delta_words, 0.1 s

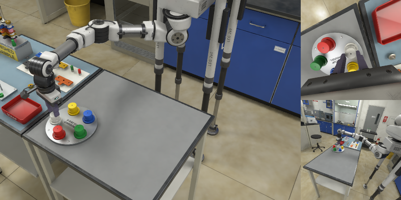R -397 903 891, -1 100 -1, -74 0 68, 32. Base. Camera 972, 0 69 73, 100 0 0

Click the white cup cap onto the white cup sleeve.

R down 2 tipaway 0 close 14 B500500500
